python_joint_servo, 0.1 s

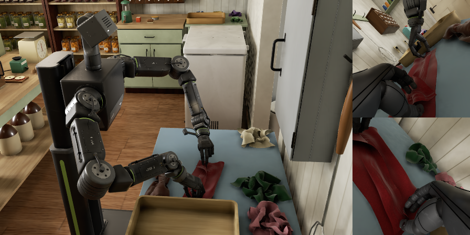R joints 49 64 -78 119 28 -54 61, 470 -224 778, 1 0 -100, 98 18 1, 21, tips 13 23 105, 20 56 105, 5 56 105, -8 33 55, -18 33 50. L joints 86 29 -130 90 45 17 33, 498 -2 783, 10 -41 -91, -22 88 -42, 29, tips 13 -19 104, 20 -60 105, 5 -60 105, -8 -34 55, -18 -33 50. Torso joints 676. Base. Camera 561 -1253 1675, -13 87 -47, 99 13 -3
right.servo_j([0.858, 1.110, -1.369, 2.070, 0.495, -0.936, 1.064])
right.gripper.move(0.021)
right.move_thumb(0.013, 0.023, 0.105)
right.move_index(0.020, 0.056, 0.105)
right.move_middle(0.005, 0.056, 0.105)
right.move_ring(-0.008, 0.033, 0.055)
right.move_little(-0.018, 0.033, 0.050)
left.servo_j([1.499, 0.508, -2.263, 1.566, 0.788, 0.295, 0.581])
left.gripper.move(0.029)
left.move_thumb(0.013, -0.019, 0.104)
left.move_index(0.020, -0.060, 0.105)
left.move_middle(0.005, -0.060, 0.105)
left.move_ring(-0.008, -0.034, 0.055)
left.move_little(-0.018, -0.033, 0.050)
torso.move(0.676)
base.move(0.000, 0.000, 0.000)

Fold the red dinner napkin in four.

right.servo_j([0.855, 1.109, -1.370, 2.064, 0.498, -0.930, 1.063])
right.gripper.move(0.020)
right.move_little(-0.017, 0.032, 0.050)
left.servo_j([1.487, 0.493, -2.246, 1.560, 0.793, 0.279, 0.577])
left.gripper.move(0.021)
left.move_thumb(0.013, -0.023, 0.104)
left.move_index(0.020, -0.058, 0.105)
left.move_middle(0.005, -0.058, 0.104)
left.move_little(-0.018, -0.033, 0.049)
